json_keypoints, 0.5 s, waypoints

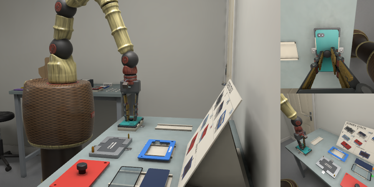R 459 -202 48, 0 0 -100, -100 7 0, 25. Camera 700 -1575 389, -14 98 -16, 99 14 -2
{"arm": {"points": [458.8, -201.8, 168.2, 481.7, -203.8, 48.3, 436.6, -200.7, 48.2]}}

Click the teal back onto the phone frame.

{"arm": {"points": [457.6, -201.7, 167.4, 490.8, -203.9, 47.7, 426.6, -199.4, 47.1]}}
